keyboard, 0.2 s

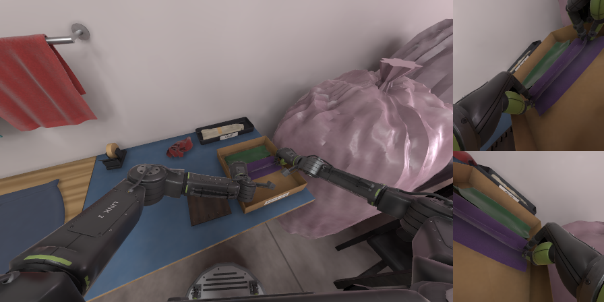R 259 606 502, -11 94 33, -32 -35 88, 0, tips 15 39 125, 17 54 126, 6 45 63, -10 43 56, -22 42 51. L 60 603 418, -7 94 33, 2 33 -94, 0, tips 15 -39 125, 17 -52 126, 6 -45 63, -10 -43 56, -22 -42 51. Base. Head -3 46. Camera 1424, 0 72 69, 100 0 0

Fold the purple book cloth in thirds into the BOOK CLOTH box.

R> d1 f1 s4 i1 j1 L> d2 f2 s4 i1
